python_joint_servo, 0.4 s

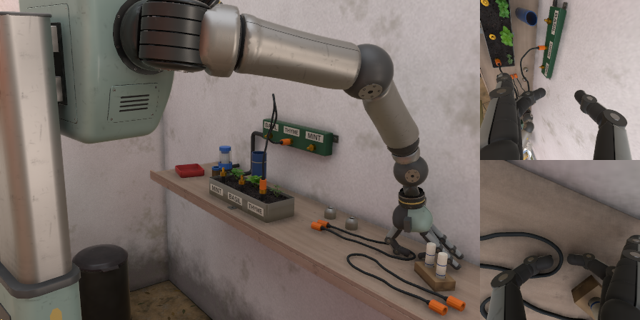R joints 83 29 -131 52 -42 12 -162, 670 -375 821, 16 -5 -99, 28 -96 9, 19, tips 0 -19 128, 23 101 130, 0 18 130, -23 101 131. L joints 131 53 -110 107 -57 6 -33, 650 208 1314, 61 -31 -73, 78 7 62, 47, tips 0 33 145, 23 -83 144, 0 -31 146, -23 -77 145. Torso joints 835. Base. Camera -374 -875 1349, 65 71 -25, 74 -67 1
right.servo_j([1.441, 0.510, -2.284, 0.910, -0.735, 0.211, -2.824])
right.gripper.move(0.019)
right.move_thumb(0.000, -0.019, 0.128)
right.move_index(0.023, 0.101, 0.130)
right.move_middle(0.000, 0.018, 0.130)
right.move_ring(-0.023, 0.101, 0.131)
left.servo_j([2.292, 0.925, -1.927, 1.864, -0.995, 0.105, -0.574])
left.gripper.move(0.047)
left.move_thumb(0.000, 0.033, 0.145)
left.move_index(0.023, -0.083, 0.144)
left.move_middle(0.000, -0.031, 0.146)
left.move_ring(-0.023, -0.077, 0.145)
torso.move(0.835)
base.move(0.000, 0.000, 0.000)

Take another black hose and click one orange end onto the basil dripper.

right.servo_j([1.440, 0.511, -2.285, 0.914, -0.734, 0.205, -2.823])
right.gripper.move(0.009)
right.move_thumb(0.000, -0.015, 0.129)
right.move_index(0.023, 0.103, 0.128)
right.move_middle(0.000, 0.011, 0.131)
right.move_ring(-0.023, 0.103, 0.129)
left.servo_j([2.293, 0.924, -1.927, 1.863, -0.996, 0.106, -0.574])
left.gripper.move(0.046)
left.move_index(0.023, -0.088, 0.140)
left.move_middle(0.000, -0.032, 0.146)
base.move(0.000, 0.000, -0.001)
